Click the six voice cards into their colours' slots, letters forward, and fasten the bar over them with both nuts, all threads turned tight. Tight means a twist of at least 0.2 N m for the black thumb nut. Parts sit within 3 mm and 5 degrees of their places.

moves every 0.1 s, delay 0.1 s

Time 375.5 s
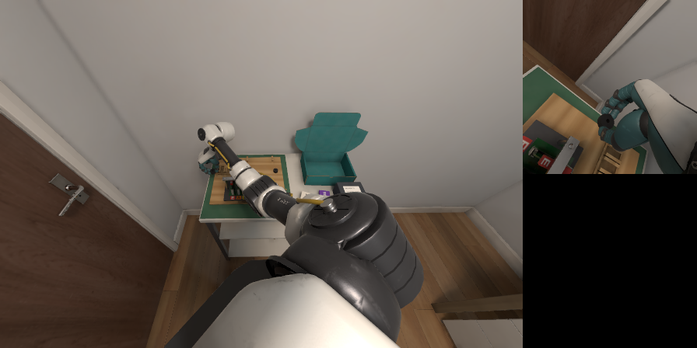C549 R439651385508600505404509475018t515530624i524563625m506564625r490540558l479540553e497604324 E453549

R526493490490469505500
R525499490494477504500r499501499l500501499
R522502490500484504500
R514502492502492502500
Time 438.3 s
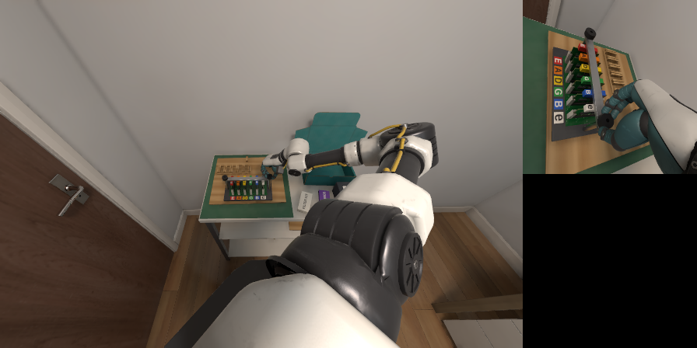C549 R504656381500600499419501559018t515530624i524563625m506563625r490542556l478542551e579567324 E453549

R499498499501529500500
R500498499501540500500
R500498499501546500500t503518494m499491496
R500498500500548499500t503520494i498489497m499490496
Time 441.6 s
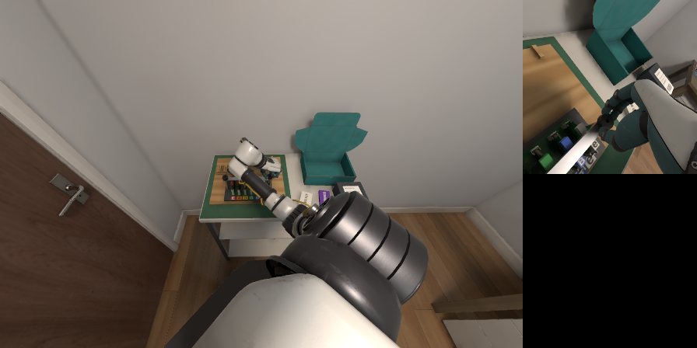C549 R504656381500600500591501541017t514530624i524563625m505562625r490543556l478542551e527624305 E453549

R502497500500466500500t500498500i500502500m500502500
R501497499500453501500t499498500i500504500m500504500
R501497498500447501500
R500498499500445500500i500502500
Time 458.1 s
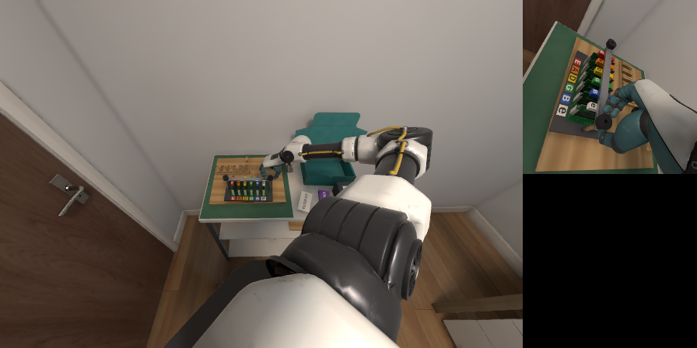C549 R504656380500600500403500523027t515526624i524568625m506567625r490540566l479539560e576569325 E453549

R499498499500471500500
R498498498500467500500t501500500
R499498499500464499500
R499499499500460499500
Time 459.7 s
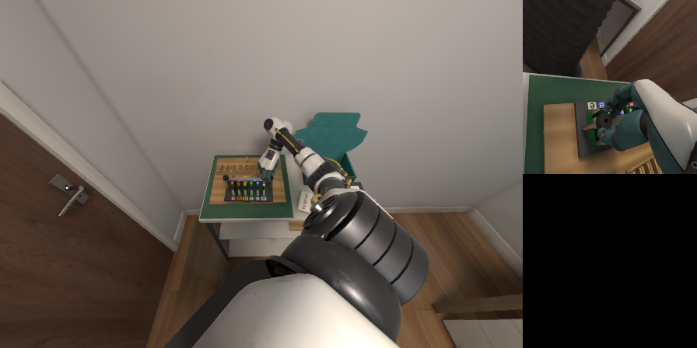C549 R505656380500600500442500419021t514529625i524565625m506564625r490540566l479539560e544600328 E453549

R501498497501514500500t501501500i500499500m500499500
R501498498500526500500t503511497i499496499m500496498r500500499l500500499
R501499498500538500500t504521493i499492497m499492496r500500497l501500497
R502499498500543500500t505527490i498489496m499489495
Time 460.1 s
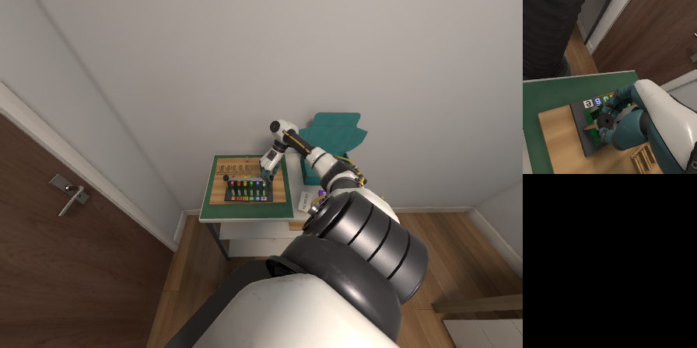C549 R505656380501600500417501444018t513531624i524564625m506563625r490540564l479539558e558595326 E453549

R501498498500542500500i498488496r500500497l501501497
R500498498501540500500m500488495r500500497l501501497
R500498497501532501500r500500497
R500498497500522501500i499487496r500500497l500500498
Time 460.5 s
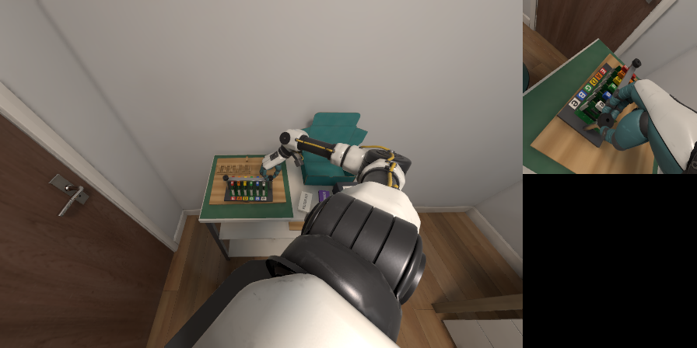C549 R505656380501600501400501495017t513532624i523564625m506563625r490540561l479540555e574578324 E453549

R499498498500517500500
R499498498500516500500r500501497l500500498
R500498498500516500500
R500498498500516500500
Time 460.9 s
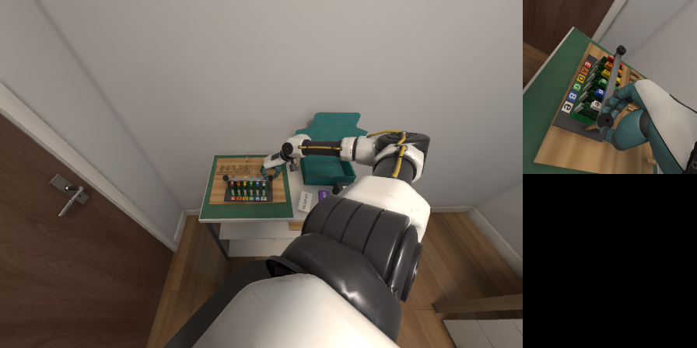C549 R505656380500600500401500516017t513532624i524564625m506563625r491540558l479540553e576570325 E453549

R501498499501516499500t506524491r499501499l500501499
R498498497500512500500e488467515
hold
Ri497487496r500502499l500501499
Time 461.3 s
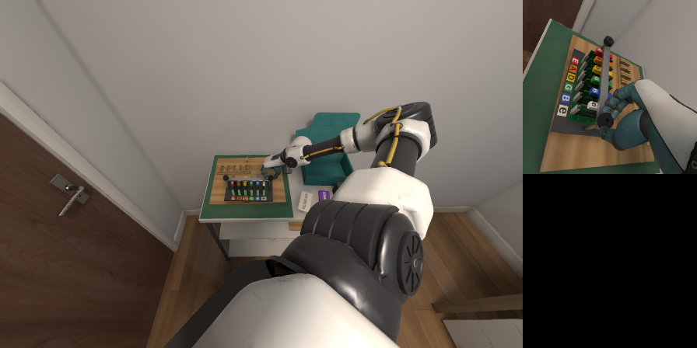C549 R505657380501600500406501535017t514532624i525564625m506562625r490541557l478541552e573556331 E453549

hold
R498498496
hold
hold
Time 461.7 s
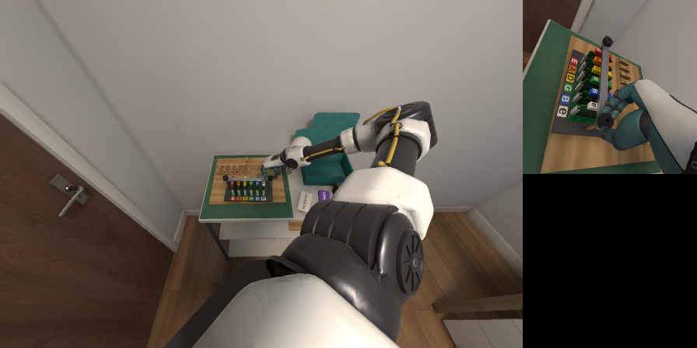C549 R505657380500600500406500535017t513532624i524564625m506562625r490543556l478542551e573556331 E453549

R499498497t506523491i498488496e501502499
R499498498500495500500t503512497i499494498m500495498e509520490
R498497497500490500500t500499500i500501500m500501500e511532486
R498497496500486500500t499498500i500502500m500502500
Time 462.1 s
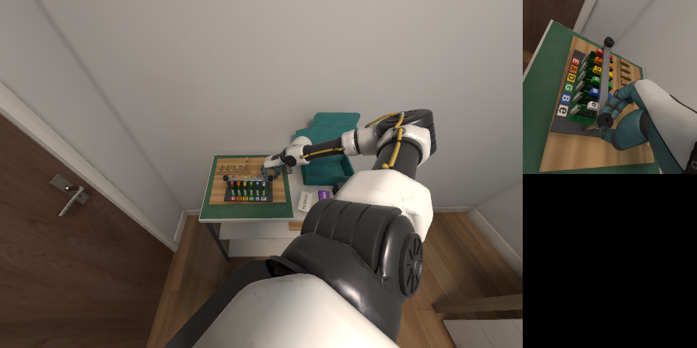C549 R505656380500600500405500530018t514531624i524564625m506562625r490543556l478542551e575559329 E453549

R499498497500479500500t499497500i500504500m500504500
R498498497499472500500
R497498497499468500500
R499498499500465500500i500499500
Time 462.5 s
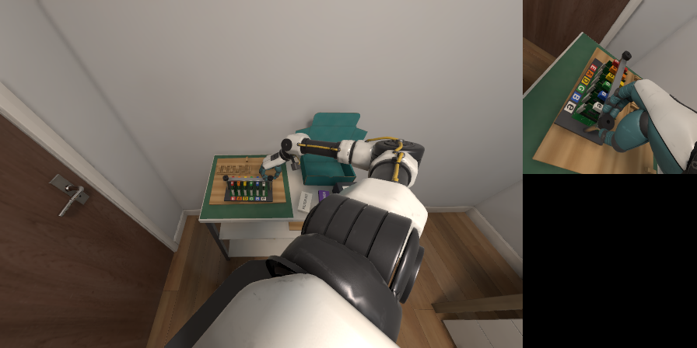C549 R504656379500600500400500492026t513527625i524568625m506567625r490543556l478542551e573580324 E453549

R500499500500462500500
R500499500500459499500t500501499
R500499499500455499500
R500498499500454499500
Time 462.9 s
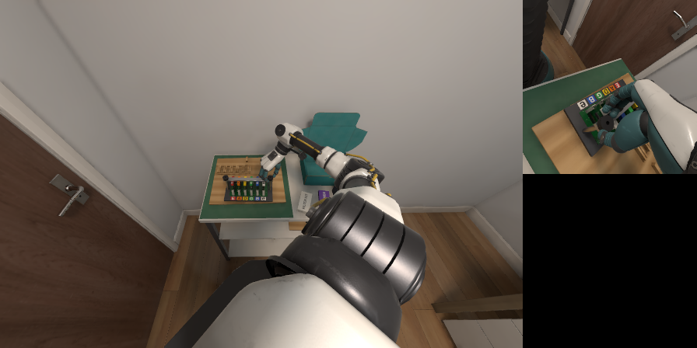C549 R504656379499600500422499438026t514526624i524567625m506567625r490543556l478542551e555597326 E453549

R500498499500467499500t499502499
R500498499
Rt498504499
hold
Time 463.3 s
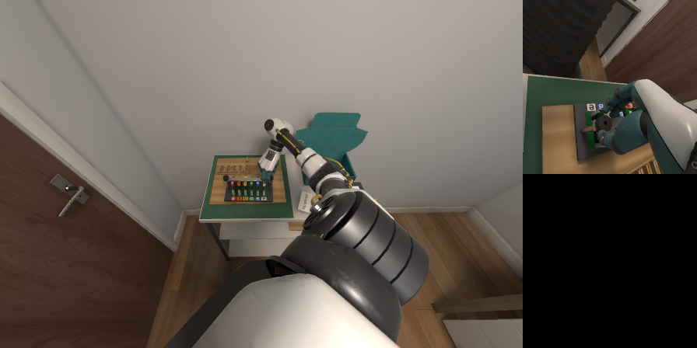C549 R504656379499600499443499418027t514525624i524567625m506567625r490543556l478542551e544601328 E453549

Rt500501500i500497500m500497500r500498507l501498506
Rt501499500i500496500m500496500r500497510l501498509
R501499499500502499500i500495500m500496500
R501499499500506499500i500495500m500496500
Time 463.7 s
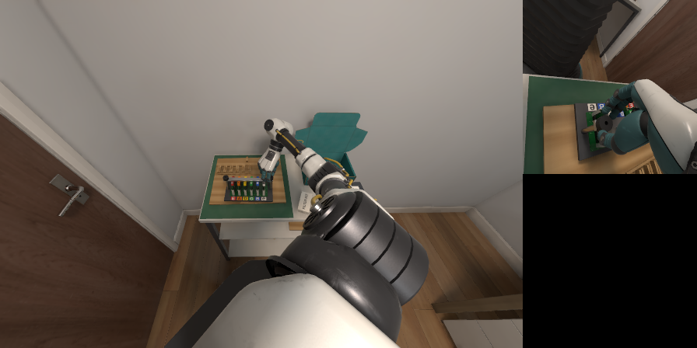C549 R504656379500600499442499418024t514524624i524563625m506563625r490540565l479539559e544601328 E453549

R501498499500512500500i500495500m500496500l500500501
R501498499501524500500i500497500m500496500
R501498499501537500500t501502500m500499499
R501499499501543500500t501512498i499494498m500495498r500500498l500500498
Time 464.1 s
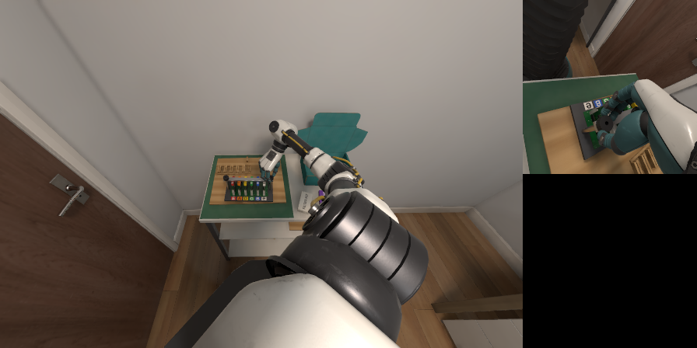C549 R505656379500600500419500442022t514524624i524560626m506561625r490540566l479539560e557596326 E453549

R501498499500542500500t502521494i498490496m499491495r500500497
R500498500500540500500t503524493i498488495m499487494r500500497l501500497
R500498500500534500500t504521493r500500497
R500498500501526500500t504522493i497488495m499485493r500500497l501501498
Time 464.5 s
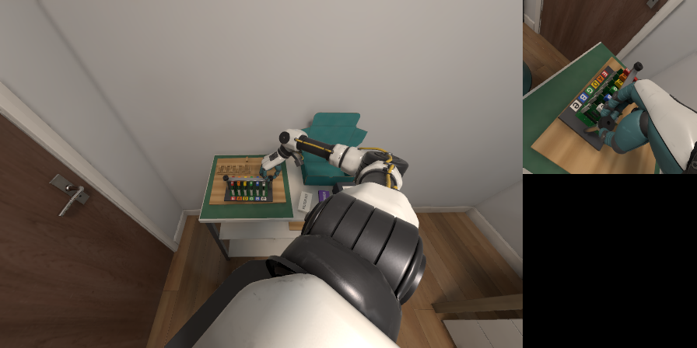C549 R504656379501600499401500489017t514528623i524558625m506561625r490540563l479539557e570584324 E453549

R500498500501520500500i497488496r500500497l501500498
R500498500501518500500r500500497l500500498
R501498500501518500500
R502498501501518499500r500501497l500500498
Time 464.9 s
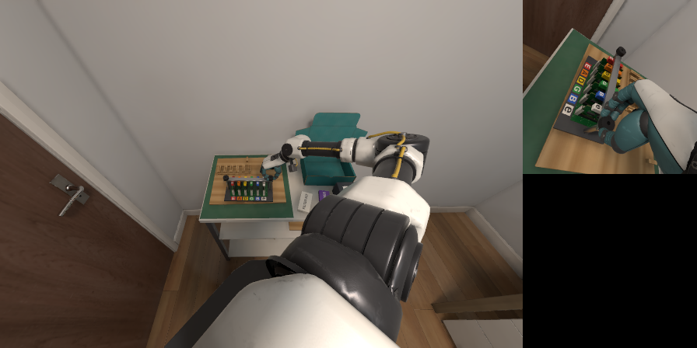C549 R504656379500600500402500521017t514528624i524559625m505561625r490540559l479540554e576567326 E453549

R500499499500515499500e493467513
R499499498500509500500
Rt502521493i498487495r500501499l500501499
hold
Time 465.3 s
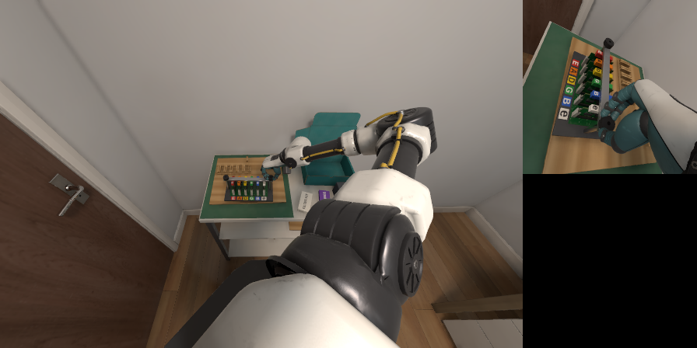C549 R504656379500600499406500535016t514528624i524558625m505561625r490541557l479540552e574558330 E453549

hold
R502498499501495499500t502519494i498490496m500488495r499501499l500501499e505513494
R503498500501488499500t501508498i499496499m500495498r500501500
R504498500501482499500t500499500i499500500m500501500r500499500l500499500
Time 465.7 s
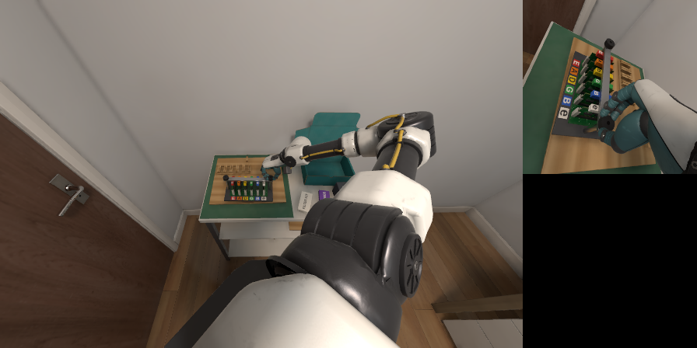C549 R505656379500600500404500528017t516528624i525559626m505561625r490542556l478541551e576564327 E453549

R503499500500475500500t499497500i499502500m500502500l500499501
R502499500500469500500t498495500i499502499m500503499
R500499499500466500500t499496500m500502499
R500499499500463499500t499500500
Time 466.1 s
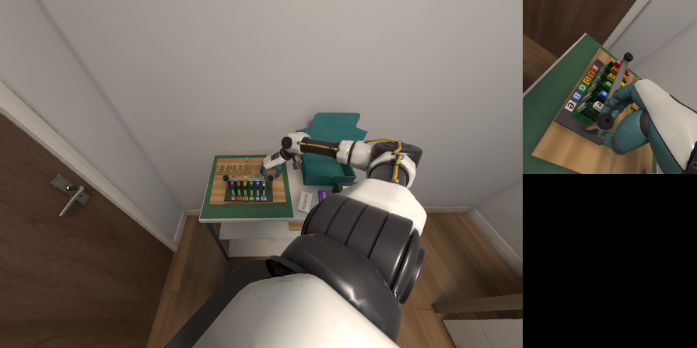C549 R505656380500600501401500487026t515524624i524565626m505565625r490541557l478540552e572581324 E453549

R499498498500461499500r500501500
R499498497499458500500i500497499
R500498498499454500500i500497499
R499498498500458499500
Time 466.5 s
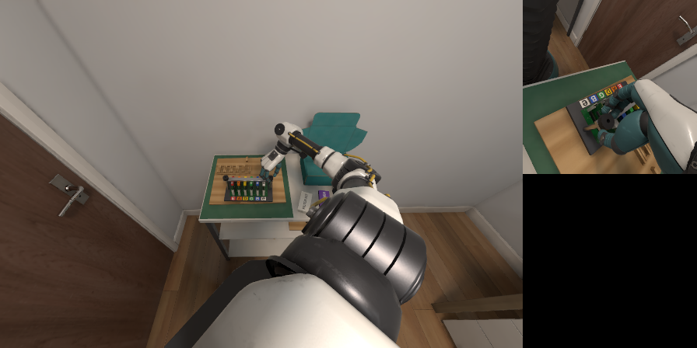C549 R505656379499600500426500433025t514525624i524564625m505566625r490541557l478540552e553597327 E453549

R499498498500474499500
Ri500498500
hold
hold
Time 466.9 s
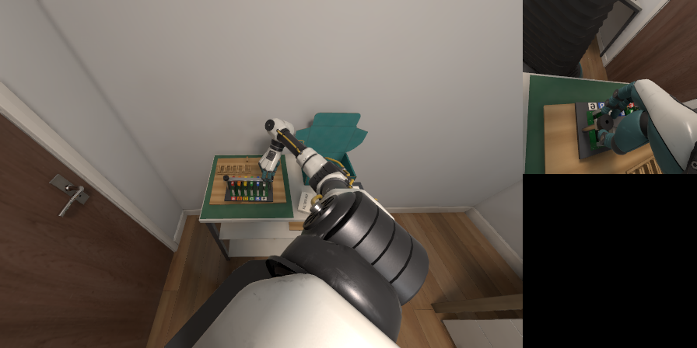C549 R505656379500600500443500418024t514525624i525562625m505566625r490542557l478540552e545600328 E453549

hold
R500498499500501499500t501501501i499497500m501499500r500499504l501499504
R499499500500503499500t501504501i499495500m502496500r500499509l501499508
R499499499500507500500i499500500
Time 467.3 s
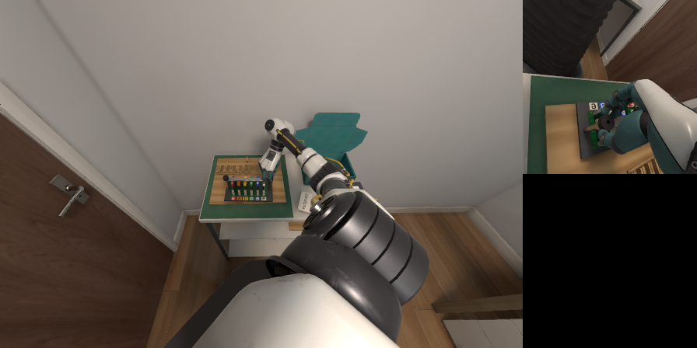C549 R505656379500600500442500418023t514526624i524562626m505565625r490541559l478540555e545600328 E453549

R500498499500514500500t500506500m501500500
R501498500501526500500t501506498i499496499m500498499
R500499500501538500500t502515495i499490497m499493497r500500498l500500498
R500498499501543500500t502519494i498486496m499489496r500500497l501500497
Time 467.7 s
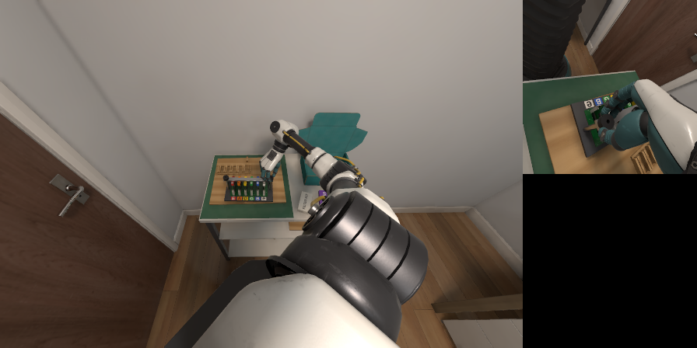C549 R505656379501600500422501437019t515529624i524562626m507565625r490541565l479539560e552598327 E453549

R500498499501542500500t503520493i497486495m499489495
R500498500501539501500t504523492i497485495m499487495r500500497l501500497
R500498500500532501500r500500497
R500498500500523500500m500488495l500500498
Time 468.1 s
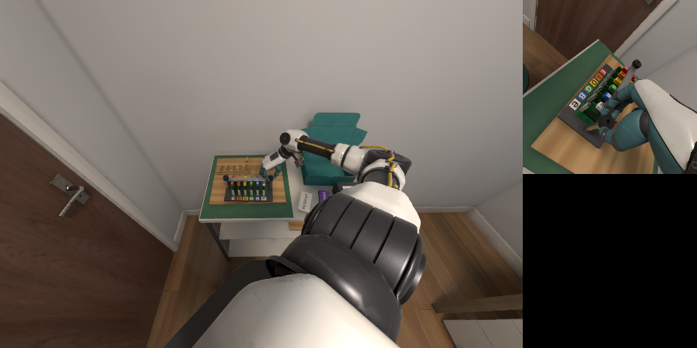C549 R505657379501600500400501491016t514531624i525560626m505564625r490540561l479539556e572583324 E453549

R500498500501518500500r500500497l500500498
R500498500501517500500
R501498500501516500500r499501497l500501498
R502498501501516499500
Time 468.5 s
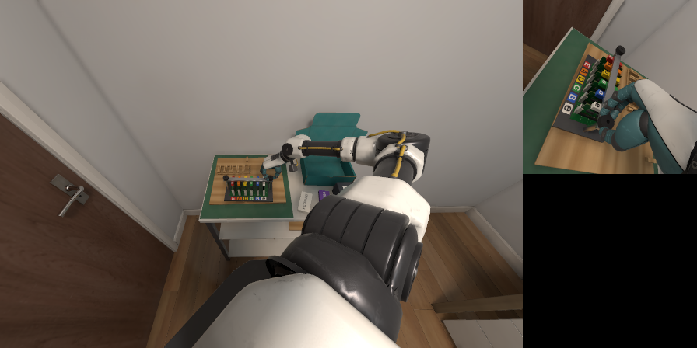C549 R505656379500600500402500521016t514531624i525560626m506563625r490541558l479540553e576567326 E453549

R501499500501516499500e491464515
R499500500500515500500i496485494r500501499l500501498e495482507
R499500499500510500500
Re504506496
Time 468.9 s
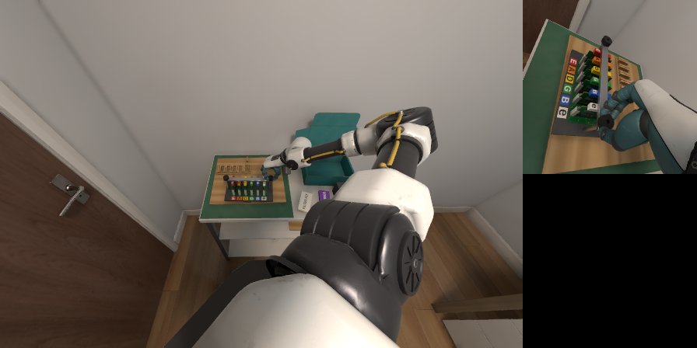C549 R505657380500600500408500540016t514530624i525559625m506562624r490542556l478541551e576560329 E453549

R500499499t504524491m500490496r500502499
Re499499501
hold
hold
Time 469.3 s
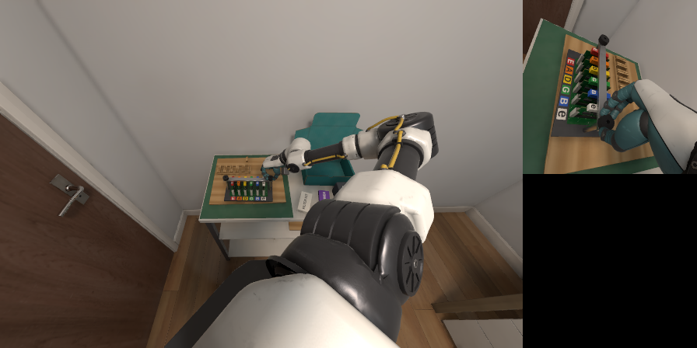C549 R504657380500600500409500540016t514530624i525559625m507563625r490543556l478541551e575560329 E453549

hold
hold
R501499500500495499500t503514496i498492498m499494498e502507497
R502498500500489499500t500501500i500499500m500499500
R502498500500485499500t499498500i500501500m500502500
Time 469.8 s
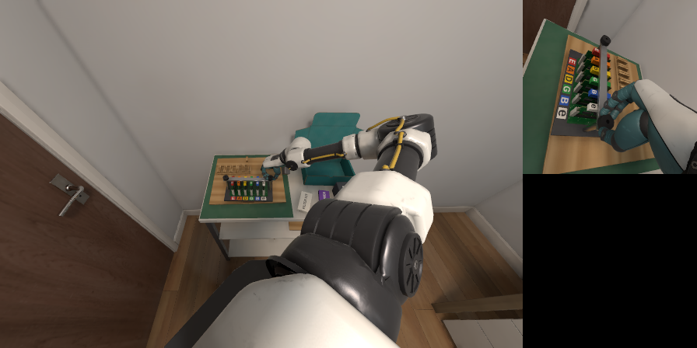C549 R505656380500600500406500534018t516529624i525561626m506563625r490543556l478541551e576562328 E453549

R501499500500480499500t499496500i500503499m501504500
R501499499500475500500
R500499498500472500500m500502500
R499498498500471500500m500500499
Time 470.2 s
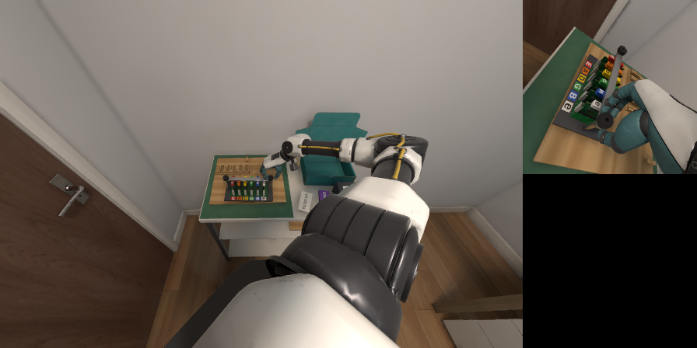C549 R505656380501600500400501502026t515526624i526566626m507567625r490543556l478541551e575576324 E453549

R498498498500467500500i499498500m500499500
R499498499500462500500m500499500
R499499499499458499500
R500499499499454499500t500501500i499497499
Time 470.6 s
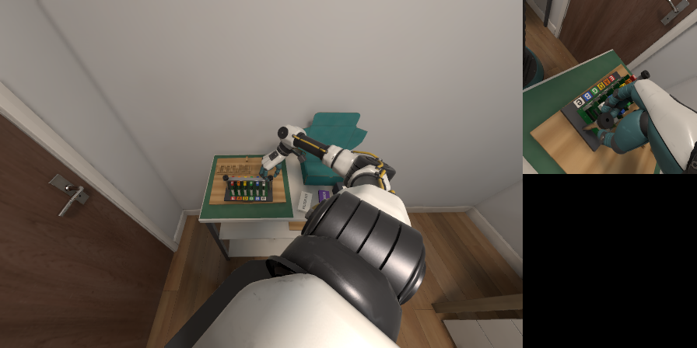C549 R505656380500600501413500451026t514525624i525565626m507566625r490543556l478541551e560594325 E453549

R500499498500454499500
R500498498500469499500
R501497498500487499500
hold
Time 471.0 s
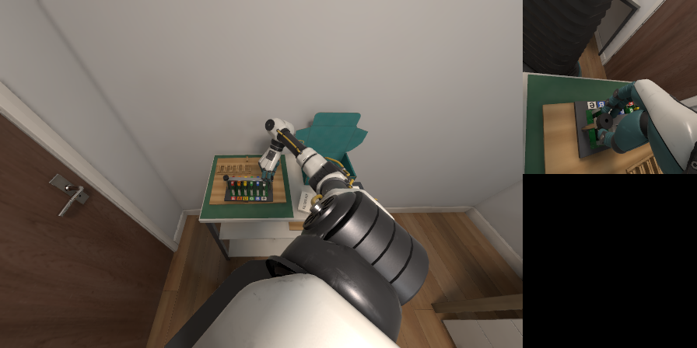C549 R505656380500600500443500418024t515526624i525564625m507566625r490543556l478541551e545600328 E453549

R502498498500500499500
hold
Rt500504501i499499500m500496501r500497510l501498508
R500498499500501500500t500504500i499500500l501498509
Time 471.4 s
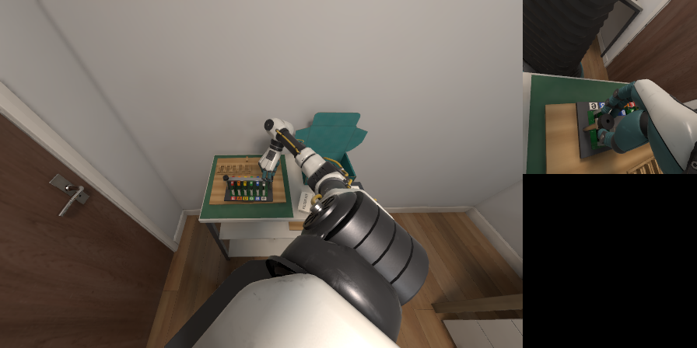C549 R505656380500600500444500417024t515527624i524564625m507566625r490543556l478541551e543601329 E453549

R500498499500503500500t500505500m500495500r500498508
R500498499500507500500t501508498i499496499m499497498r500500502l500500502
R500499498500513500500t502517495i499491498m499492496r500500498l500500498
R500499498501525500500t503526491i498487496m499488494r500500497
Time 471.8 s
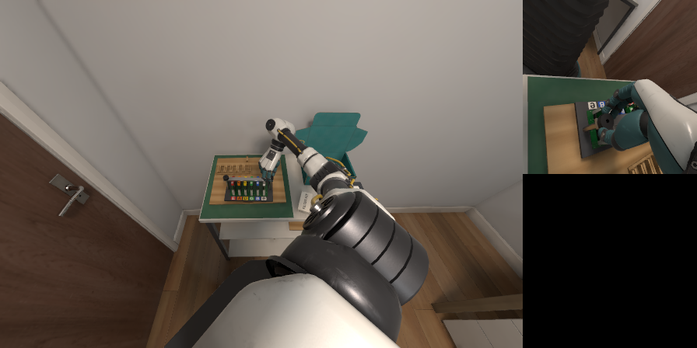C549 R505656380500600500435500424019t514530624i524563625m506563625r490540565l479539559e547599328 E453549

R501498499501539500500r500500497l501500497
R501498499500544500500i498486496m500488495r500500497
R501498499500543500500r500500497l501501498
R500498499501541500500t504524491i498486495r500500497l500500498
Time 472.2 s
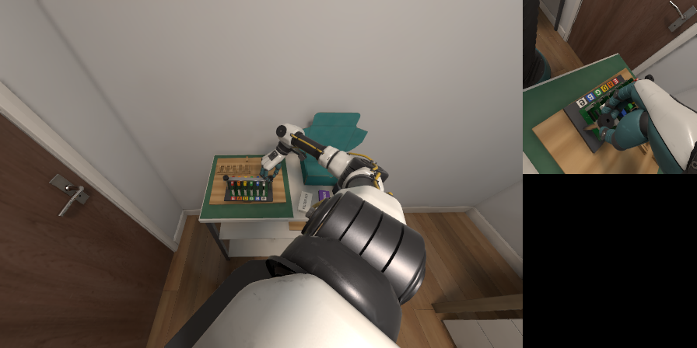C549 R505656380501600500404501472017t514531624i524563626m507563625r490540561l479540556e568588324 E453549

R500498499501533500500
R500498499501525500500r500501497l500500498
R500498499500521500500
R500498499500520500500
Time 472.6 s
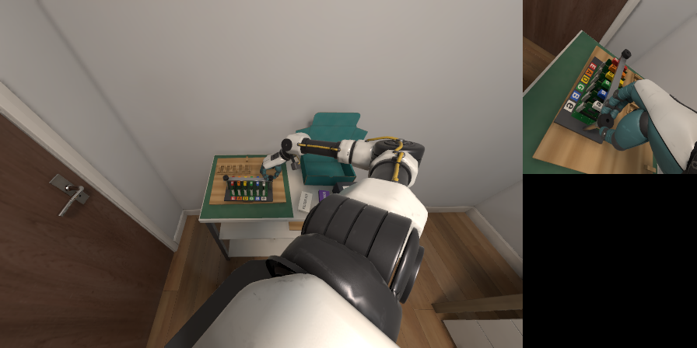C549 R505656380501600500401501512017t514531624i524563625m507563625r491541558l479540553e576572325 E453549

R501498500501520500500t505524491r499501499l500501498
R501498500501518500500
R499499498500512500500e490472513
R498499498r500501499l500501499e495488506
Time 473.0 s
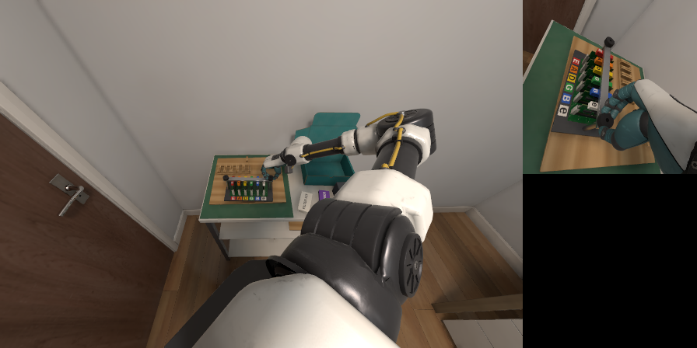C549 R505657380500600499407501536017t515531624i524563625m507563625r490542557l478541551e574557330 E453549

Re499497501
R499498498
Re500499500
hold
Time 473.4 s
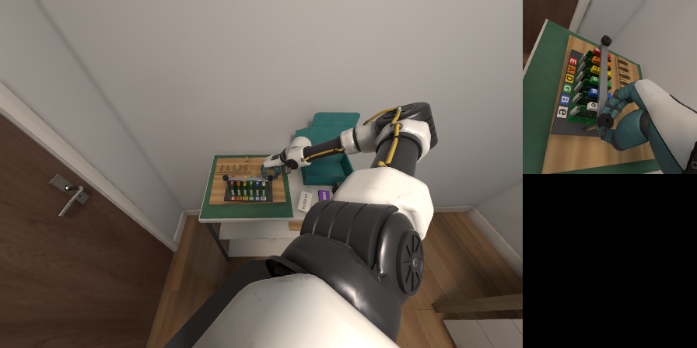C549 R505656380500600499407500537017t515531624i524563625m507563625r490542556l478542551e573557331 E453549

hold
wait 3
R498498497e498497502
R497498497e498496502
Re498497502
